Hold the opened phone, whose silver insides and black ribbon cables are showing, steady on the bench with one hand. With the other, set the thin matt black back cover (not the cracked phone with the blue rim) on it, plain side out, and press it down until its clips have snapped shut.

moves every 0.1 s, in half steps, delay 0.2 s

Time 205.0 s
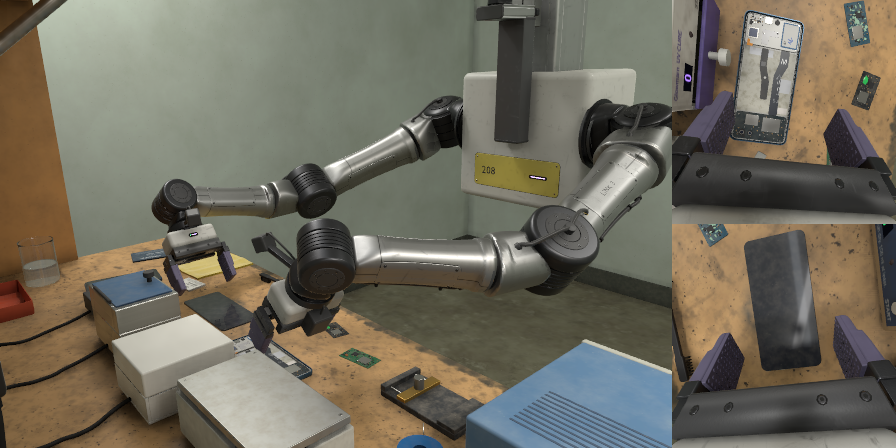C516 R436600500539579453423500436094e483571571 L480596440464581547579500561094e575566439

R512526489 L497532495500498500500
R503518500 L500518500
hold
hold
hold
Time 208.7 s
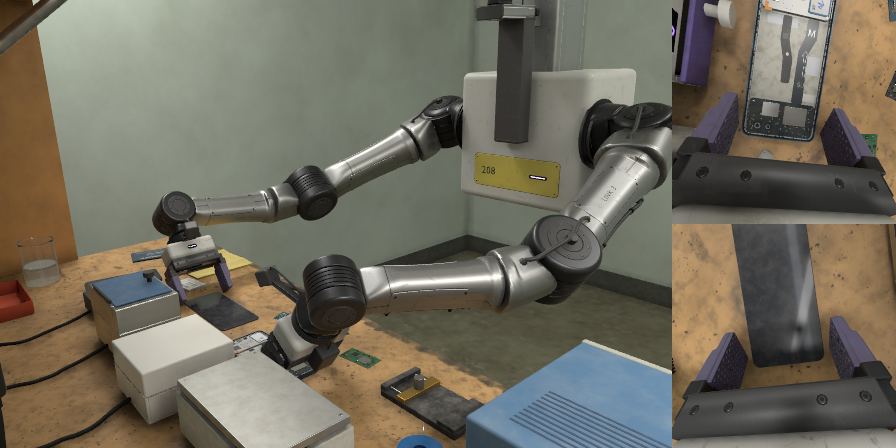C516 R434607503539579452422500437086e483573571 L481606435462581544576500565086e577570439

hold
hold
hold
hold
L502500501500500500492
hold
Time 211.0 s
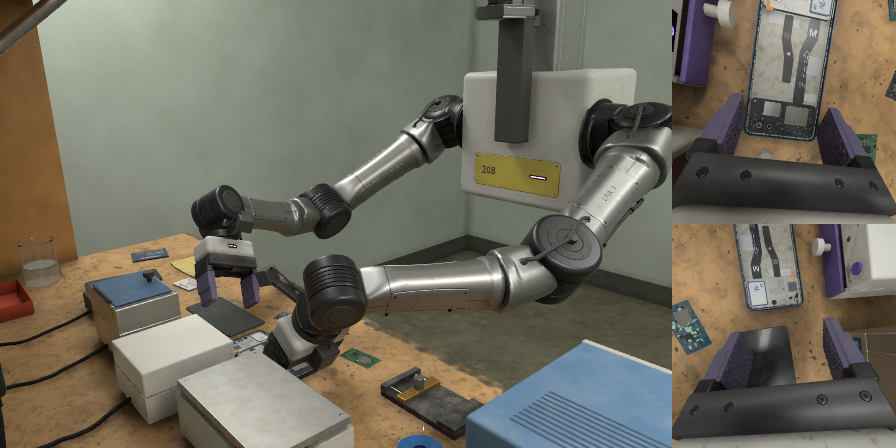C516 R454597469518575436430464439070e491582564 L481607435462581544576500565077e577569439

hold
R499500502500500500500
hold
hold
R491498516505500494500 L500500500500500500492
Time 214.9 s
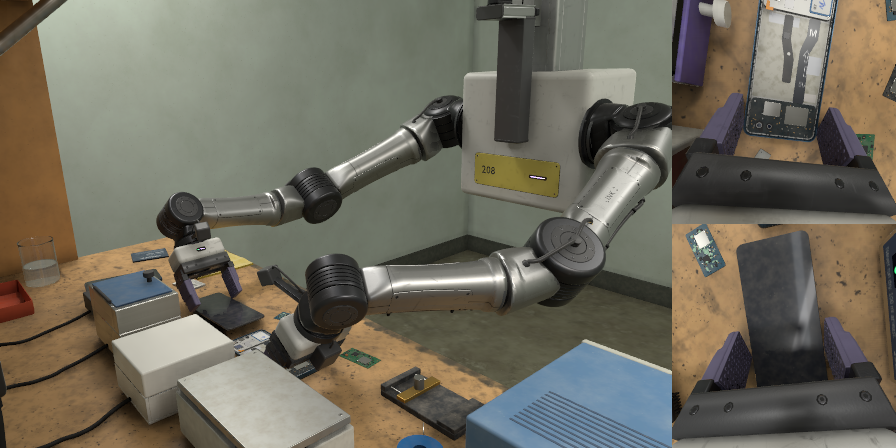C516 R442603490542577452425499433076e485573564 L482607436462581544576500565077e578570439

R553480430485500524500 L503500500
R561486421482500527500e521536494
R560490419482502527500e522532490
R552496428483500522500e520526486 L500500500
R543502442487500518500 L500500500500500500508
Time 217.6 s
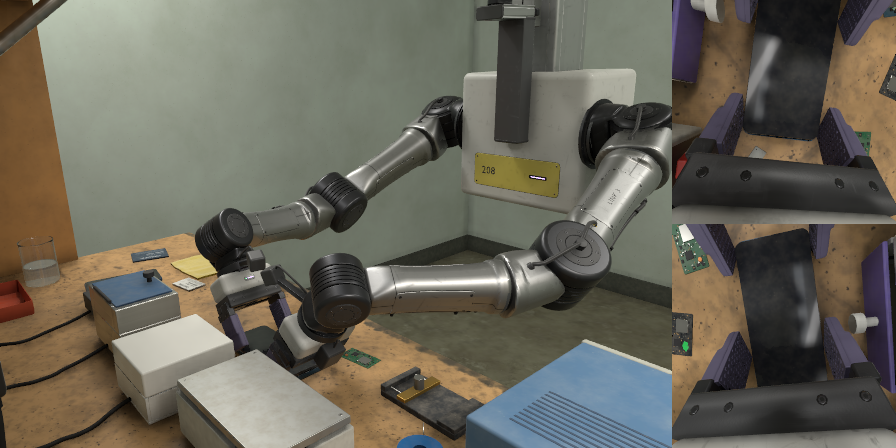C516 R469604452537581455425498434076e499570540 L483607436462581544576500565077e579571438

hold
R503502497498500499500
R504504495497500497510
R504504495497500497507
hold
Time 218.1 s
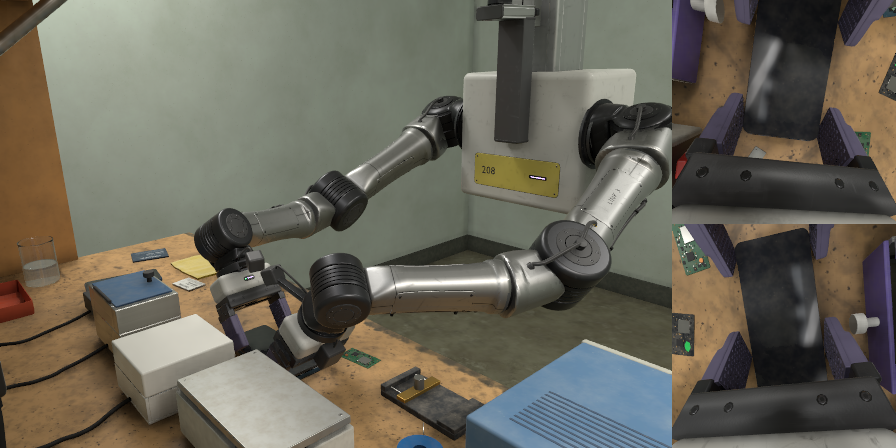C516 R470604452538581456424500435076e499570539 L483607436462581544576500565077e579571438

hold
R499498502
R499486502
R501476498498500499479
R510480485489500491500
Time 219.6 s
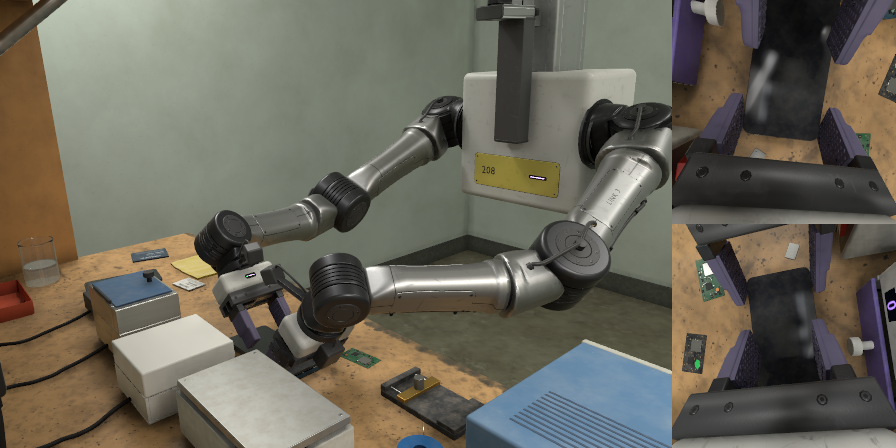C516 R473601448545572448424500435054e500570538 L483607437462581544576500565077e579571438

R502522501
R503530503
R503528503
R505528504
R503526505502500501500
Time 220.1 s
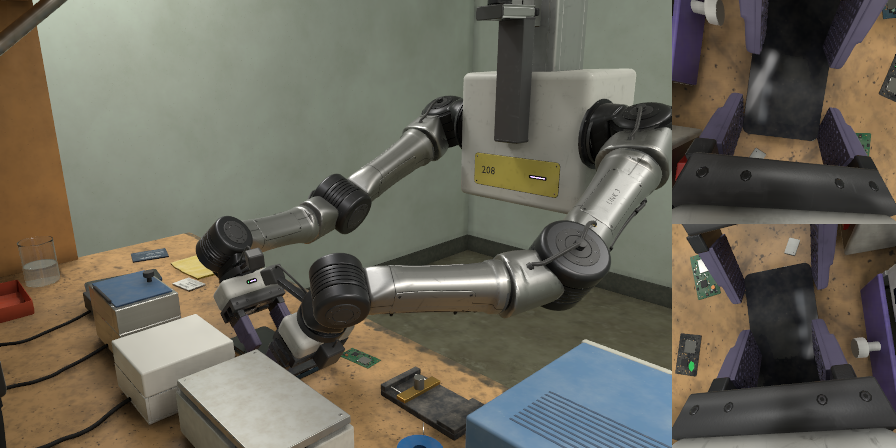C516 R473604448546572447424500435054e501571538 L483607437462581544576500565077e579571438

hold
hold
L502498501500500500510
L502498501500500500506
hold
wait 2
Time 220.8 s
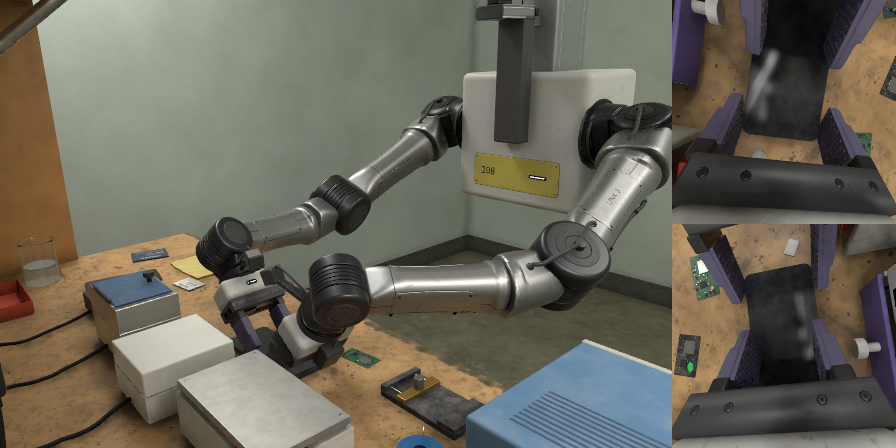C516 R473604448546571447424500435054e501572538 L483607437462581544576500565077e579571438

hold
R503524505 L503502503
R502508504 L503490503
R500488506502500501540 L505472504
R497454521 L509448505
R495422539 L513432506
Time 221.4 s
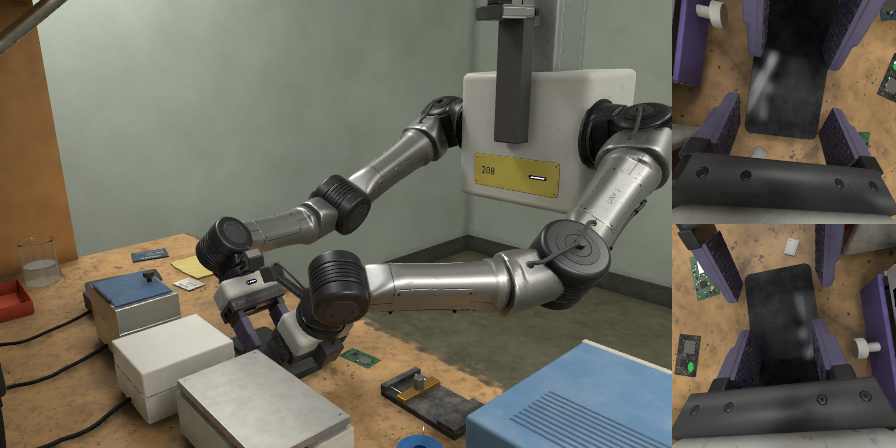C516 R473604448546572447424500435054e501572538 L483605437462581544576500565083e579571438

R501418557e469524560 L521424510
R514428566e472530566 L531430514
R526444565 L538444514
R528456556 L538460514
R520468541 L530472511
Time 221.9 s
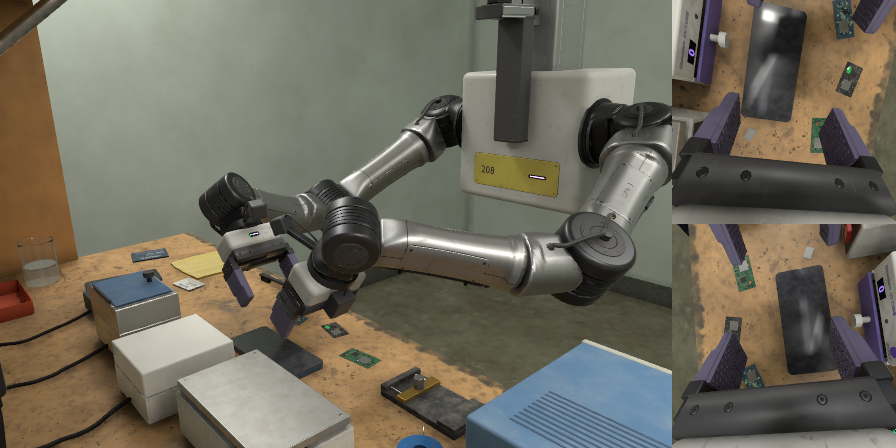C516 R474586460545572447424499435092e495577550 L488587439462581544576501565083e584567432

R513476527 L520480507
R508488515 L509488505
R503496505
hold
hold
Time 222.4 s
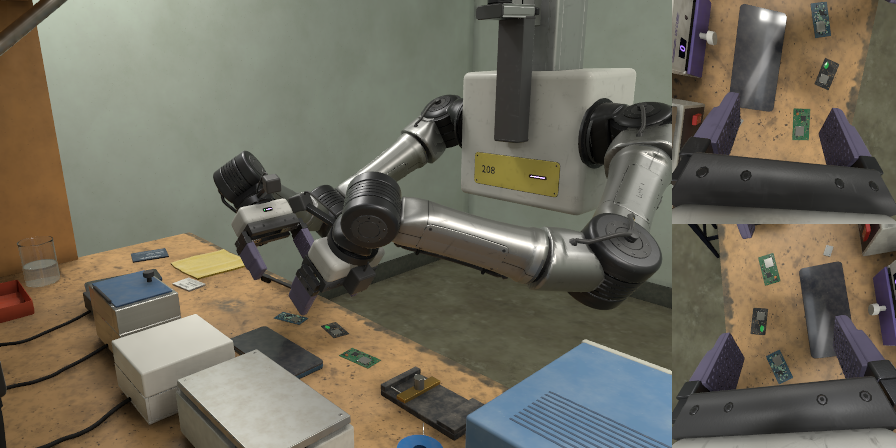C516 R479580468545572447424499435094e493582558 L494581441462581544576500565083e590566428

hold
hold
hold
hold
hold
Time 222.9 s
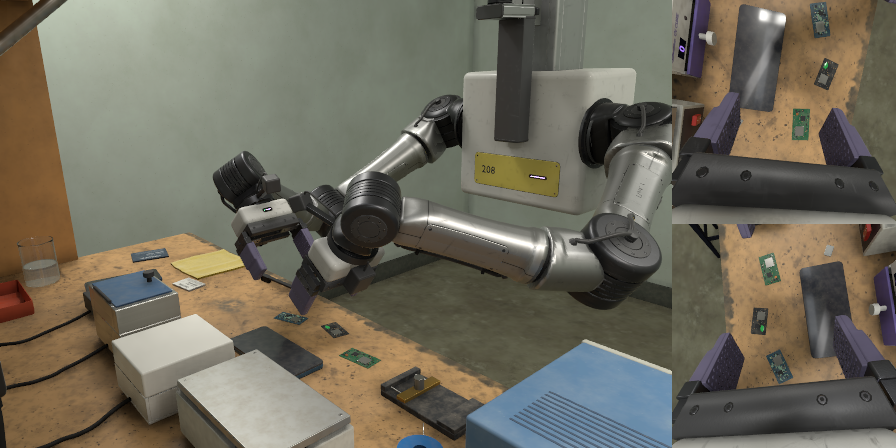C516 R478580468545572447424500435094e493581557 L494581441462581544576500565083e590566428

hold
hold
hold
hold
hold
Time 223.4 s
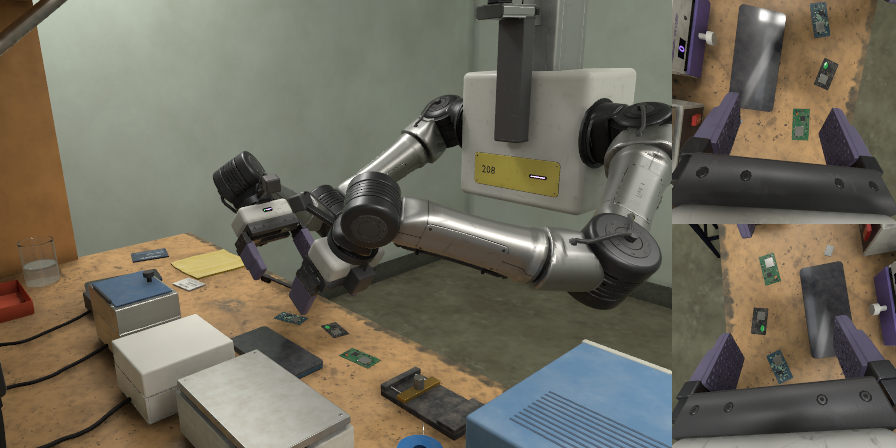C516 R478580468545572447424500435094e493581557 L494581441462581544576500565083e590566428

done
